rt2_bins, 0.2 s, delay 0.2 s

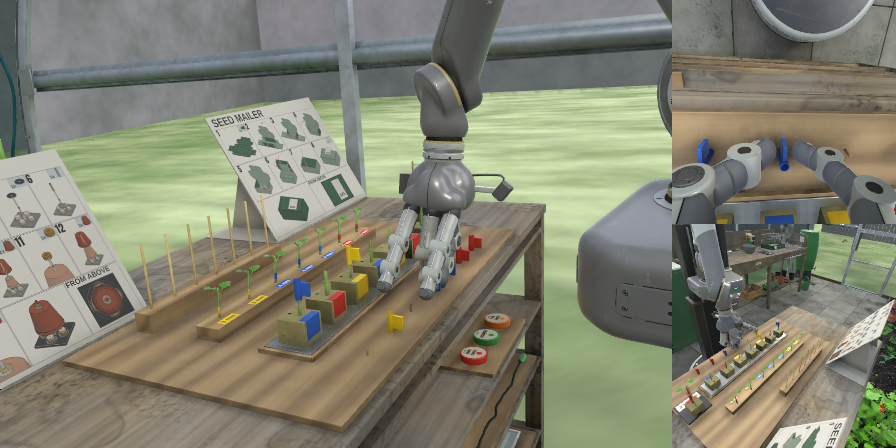R 458 -112 38, 4 13 -99, -18 98 12, 14, tips 0 -20 176, 30 124 157, 0 18 178, -30 124 157. Camera -17 679 381, 62 -74 -26, -78 -62 -8

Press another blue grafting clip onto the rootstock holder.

0 128 128 128 128 128 128 240 128 131 128 128 128 128 128 125 128 128 128 128
